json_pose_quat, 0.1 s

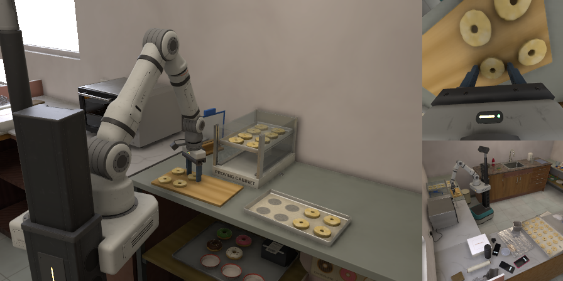R 506 -93 26, -1 0 -100, 59 80 0, 65. Base. Camera -822 -640 719, 88 32 -35, 34 -94 2
{"arm": {"position": [0.506, -0.093, 0.026], "rotation": [0.003, -0.313, -0.950, 0.000], "gripper": 0.065}, "base": [0.000, 0.000, 0.000]}

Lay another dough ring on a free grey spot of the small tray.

{"arm": {"position": [0.506, -0.093, 0.027], "gripper": 0.048}}
